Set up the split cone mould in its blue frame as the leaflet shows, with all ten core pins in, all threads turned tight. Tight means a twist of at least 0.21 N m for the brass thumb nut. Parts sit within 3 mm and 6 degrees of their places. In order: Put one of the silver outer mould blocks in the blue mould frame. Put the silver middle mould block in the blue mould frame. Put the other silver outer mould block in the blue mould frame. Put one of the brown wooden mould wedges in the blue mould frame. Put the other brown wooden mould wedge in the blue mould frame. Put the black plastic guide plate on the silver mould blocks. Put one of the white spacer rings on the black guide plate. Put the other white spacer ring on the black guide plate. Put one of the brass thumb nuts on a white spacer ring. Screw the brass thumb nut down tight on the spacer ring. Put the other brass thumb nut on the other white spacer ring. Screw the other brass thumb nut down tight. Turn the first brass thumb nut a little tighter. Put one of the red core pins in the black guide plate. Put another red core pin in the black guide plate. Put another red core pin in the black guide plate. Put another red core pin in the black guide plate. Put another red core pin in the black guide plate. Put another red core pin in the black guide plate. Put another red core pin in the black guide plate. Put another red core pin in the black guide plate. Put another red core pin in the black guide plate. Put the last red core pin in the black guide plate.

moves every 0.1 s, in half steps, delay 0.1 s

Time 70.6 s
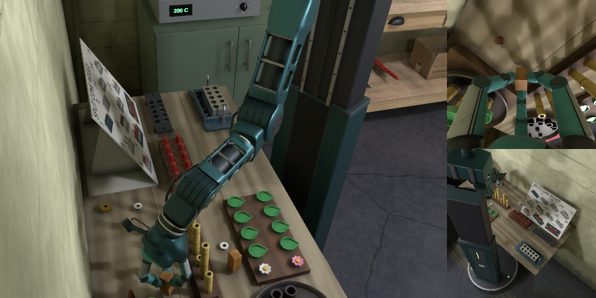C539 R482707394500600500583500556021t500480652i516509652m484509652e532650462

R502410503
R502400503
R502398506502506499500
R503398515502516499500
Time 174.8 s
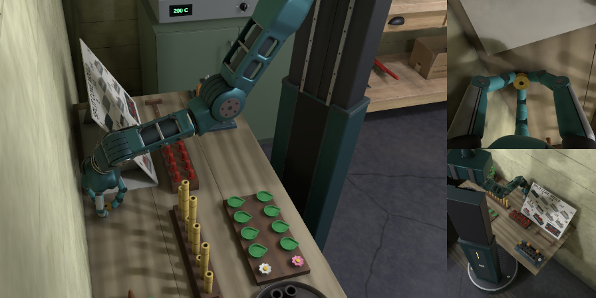C539 R435724456500600500588500453024t500479652i518510652m483510652e510646475

R506484501
R510480490
R515482475
R520484462
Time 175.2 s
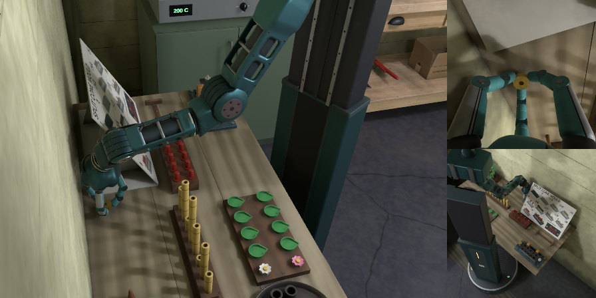C539 R436721454500600500588500453024t500479652i518510652m483510652e511646474

R525484451
R530478452
R530466460
R525444473
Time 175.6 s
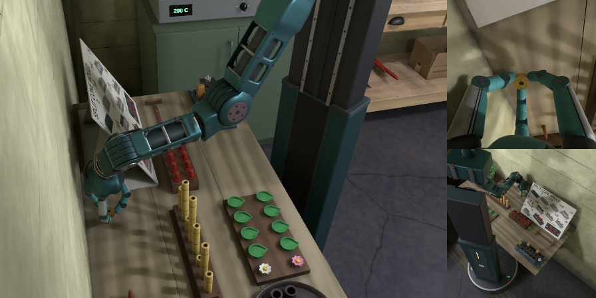C539 R441717443500600500588500453024t500479652i518510652m483510652e515647471

R519422485
R511406495
R507398503
R505396514501504497500
